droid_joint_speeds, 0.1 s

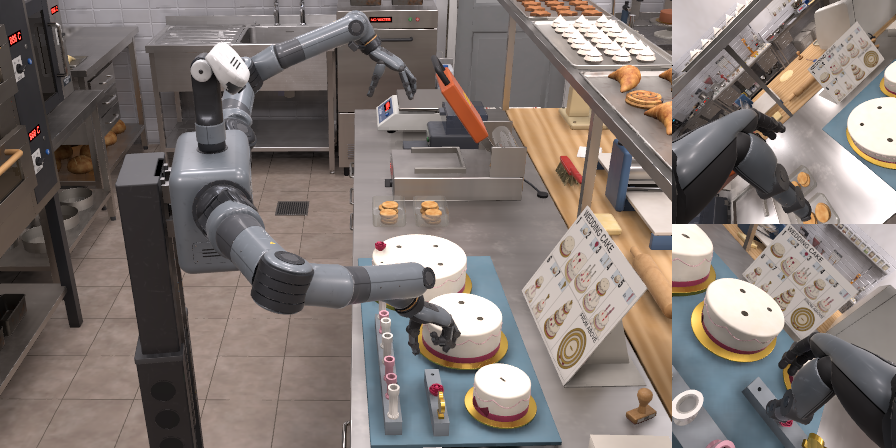R joints 46 89 -64 116 -121 39 -136, 501 -248 134, 0 0 -100, 98 19 0, 49, tips 17 14 124, 26 79 124, 6 79 125, -13 40 66. L joints 56 105 -35 87 113 -74 -10, 544 511 480, -1 0 -100, -96 27 0, 96, tips 17 13 122, 29 -106 123, 6 -107 125, -18 -107 121. Torso joints 813. Base. Camera 148 -1612 1138, 10 89 -45, 99 -12 -2

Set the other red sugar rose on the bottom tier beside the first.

[-0.18, 0.07, -0.08, -0.27, -0.04, -0.23, -0.04, 0.49, 0.000, 0.000, 0.000, 0.000, 0.000, 0.000, 0.000, 0.000, 0.000, 0.000, 0.000, 0.000, 0.01, -0.02, 0.00, -0.01, -0.01, -0.01, 0.00, 0.00, 0.000, 0.000, 0.000, 0.000, 0.000, 0.000, 0.000, 0.000, 0.000, 0.000, 0.000, 0.000, -0.001, 0.000, 0.000, 0.00]
